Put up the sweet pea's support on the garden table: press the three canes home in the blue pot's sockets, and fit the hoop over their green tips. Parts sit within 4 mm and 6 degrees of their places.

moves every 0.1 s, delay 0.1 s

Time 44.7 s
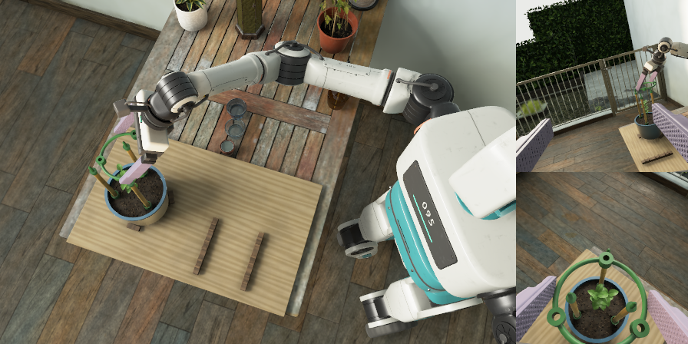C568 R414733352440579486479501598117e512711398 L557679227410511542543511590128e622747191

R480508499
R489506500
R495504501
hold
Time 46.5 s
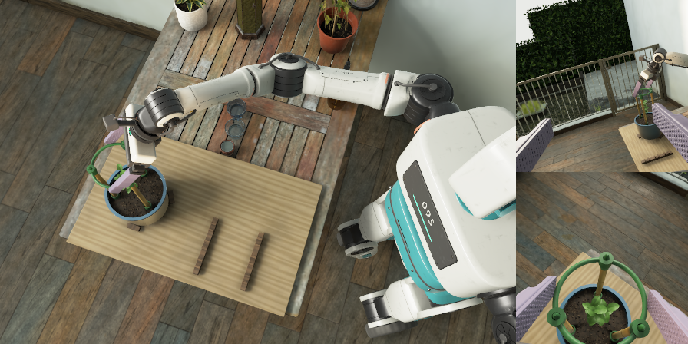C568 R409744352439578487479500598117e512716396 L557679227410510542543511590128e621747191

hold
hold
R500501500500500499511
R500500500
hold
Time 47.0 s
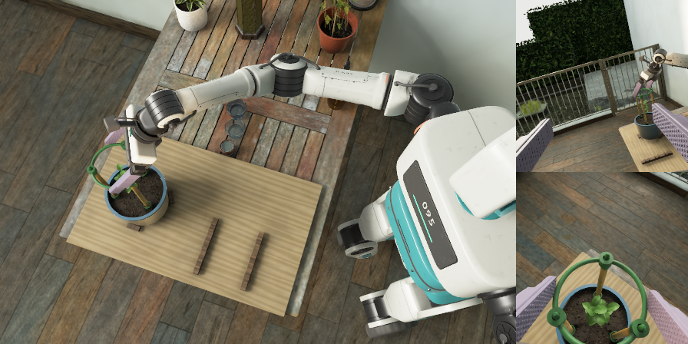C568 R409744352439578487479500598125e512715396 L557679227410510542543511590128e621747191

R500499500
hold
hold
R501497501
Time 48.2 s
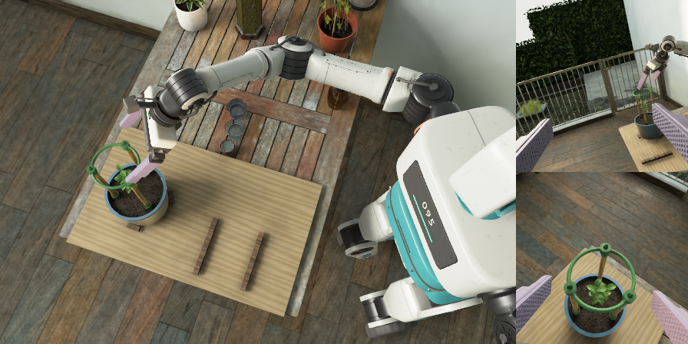C568 R425727355439578487479500598128e516712407 L557679227410510542543511590128e621747191

R524477506
R517484504
R510491502
R505496501
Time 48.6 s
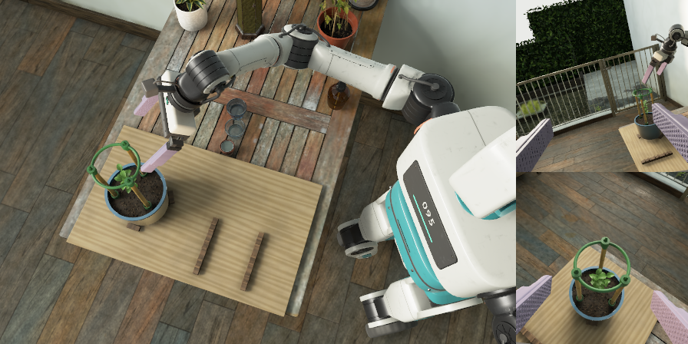C568 R433720357439578487479500598128e517709411 L557679227410510542543511590128e621747191

R501499500500500500500
R500500500
hold
hold
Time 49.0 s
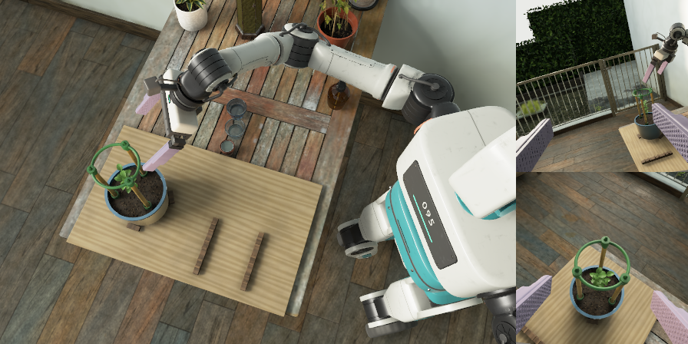C568 R434720357439578487479500598128e517709411 L557679227410510542543511590128e621747191

hold
hold
hold
hold
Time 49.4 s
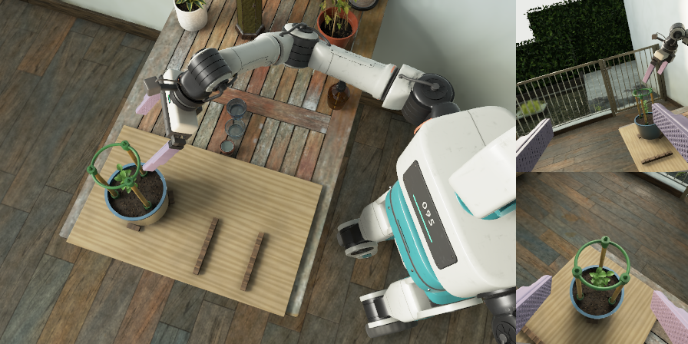C568 R434720357439578487479500598128e517709411 L557679227410510542543511590128e621747191

done
